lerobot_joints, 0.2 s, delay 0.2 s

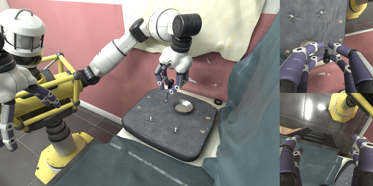R joints 126 20 -65 101 125 -115 -30, 478 -83 218, 0 0 -100, -58 81 0, 202, tips 29 -117 235, 29 116 235, -29 116 235, -29 -116 235. L joints 156 40 -134 74 -51 115 -151, 664 551 216, -22 9 -97, -97 -15 20, 11, tips 29 19 235, 29 -18 235, -29 -22 235, -29 24 235. Torso joints 222. Camera 1106 -32 672, -62 53 -58, 65 76 0
{"right_j1.pos": 126.1, "right_j2.pos": 20.2, "right_j3.pos": -64.9, "right_j4.pos": 101.4, "right_j5.pos": 125.5, "right_j6.pos": -115.2, "right_j7.pos": -30.3, "right_grip.pos": 100, "right_thumb_x.pos": 29.5, "right_thumb_y.pos": -116.6, "right_thumb_z.pos": 234.6, "right_index_x.pos": 29.5, "right_index_y.pos": 116.4, "right_index_z.pos": 234.7, "right_middle_x.pos": -29.5, "right_middle_y.pos": 116.4, "right_middle_z.pos": 234.7, "right_ring_x.pos": -29.5, "right_ring_y.pos": -116.4, "right_ring_z.pos": 234.7, "left_j1.pos": 156.3, "left_j2.pos": 39.5, "left_j3.pos": -134.0, "left_j4.pos": 73.6, "left_j5.pos": -50.9, "left_j6.pos": 114.8, "left_j7.pos": -150.7, "left_grip.pos": 6, "left_thumb_x.pos": 29.5, "left_thumb_y.pos": 18.5, "left_thumb_z.pos": 234.8, "left_index_x.pos": 29.5, "left_index_y.pos": -18.3, "left_index_z.pos": 234.8, "left_middle_x.pos": -29.5, "left_middle_y.pos": -21.7, "left_middle_z.pos": 234.8, "left_ring_x.pos": -29.5, "left_ring_y.pos": 23.7, "left_ring_z.pos": 235.3, "t1.pos": 222.3}

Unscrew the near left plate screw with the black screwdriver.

{"right_j1.pos": 126.2, "right_j2.pos": 20.2, "right_j3.pos": -64.9, "right_j4.pos": 101.4, "right_j5.pos": 125.4, "right_j6.pos": -115.2, "right_j7.pos": -30.3, "right_grip.pos": 100, "right_thumb_x.pos": 29.5, "right_thumb_y.pos": -116.6, "right_thumb_z.pos": 234.7, "right_index_x.pos": 29.5, "right_index_y.pos": 116.3, "right_index_z.pos": 234.7, "right_middle_x.pos": -29.5, "right_middle_y.pos": 116.3, "right_middle_z.pos": 234.7, "right_ring_x.pos": -29.5, "right_ring_y.pos": -116.3, "right_ring_z.pos": 234.7, "left_j1.pos": 158.0, "left_j2.pos": 36.8, "left_j3.pos": -140.8, "left_j4.pos": 71.9, "left_j5.pos": -49.4, "left_j6.pos": 110.9, "left_j7.pos": -108.4, "left_grip.pos": 6, "left_thumb_x.pos": 29.5, "left_thumb_y.pos": 19.0, "left_thumb_z.pos": 234.3, "left_index_x.pos": 29.5, "left_index_y.pos": -18.5, "left_index_z.pos": 234.9, "left_middle_x.pos": -29.5, "left_middle_y.pos": 26.1, "left_middle_z.pos": 209.1, "left_ring_x.pos": -29.5, "left_ring_y.pos": -26.0, "left_ring_z.pos": 209.0, "t1.pos": 222.0}
